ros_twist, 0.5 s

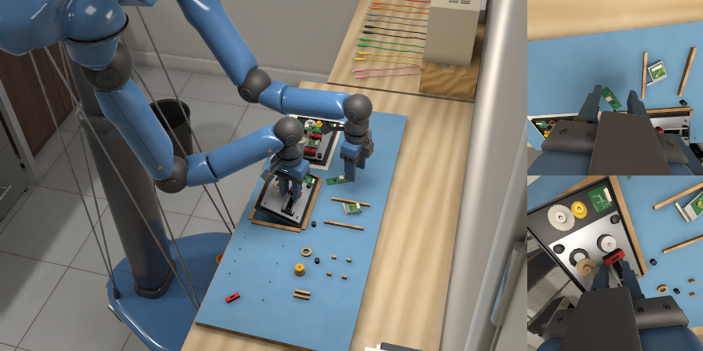R 422 -30 84, -1 0 -100, 97 -24 -1, 27. L 575 96 86, 0 0 -100, -28 -96 0, 48. Base. Camera 821 -1247 1400, -26 67 -70, 95 30 -7

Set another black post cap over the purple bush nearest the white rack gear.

right_twist: {linear: {x: 0.146, y: -0.213, z: 0.003}, angular: {x: 0.00, y: -0.01, z: -1.43}}
right_gripper: {position: 0.025}
left_twist: {linear: {x: 0.025, y: -0.164, z: -0.029}, angular: {x: 0.00, y: 0.00, z: -1.23}}
left_gripper: {position: 0.048}
cmd_vel: {linear: {x: 0.002, y: -0.001}, angular: {z: -0.002}}
